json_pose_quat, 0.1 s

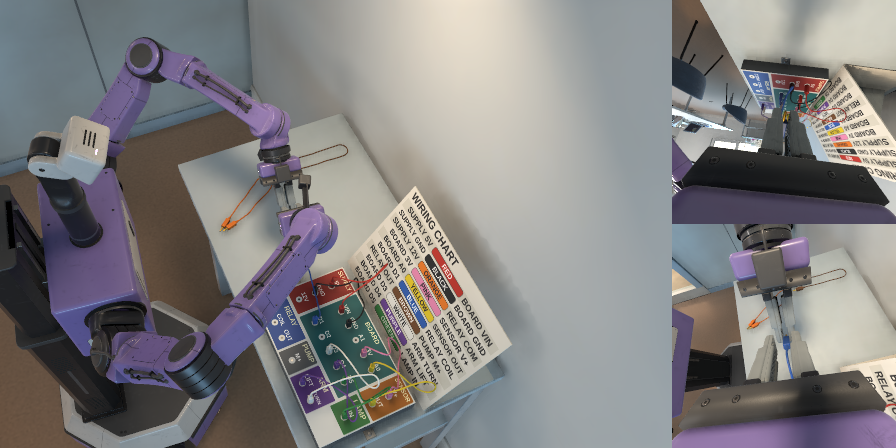R 489 -54 244, 0 71 -71, 100 0 0, 22. L 490 -17 193, 0 -70 -71, 100 0 0, 10. Base. Camera 256 -811 1454, 22 49 -84, 95 -32 6
{"right": {"position": [0.489, -0.054, 0.244], "rotation": [0.269, -0.653, -0.654, -0.272], "gripper": 0.022}, "left": {"position": [0.490, -0.017, 0.193], "rotation": [0.270, 0.654, 0.653, -0.268], "gripper": 0.010}, "base": [0.000, 0.000, 0.000]}

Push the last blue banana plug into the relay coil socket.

{"right": {"position": [0.490, -0.051, 0.220], "rotation": [0.270, -0.652, -0.655, -0.271]}, "left": {"gripper": 0.000}}
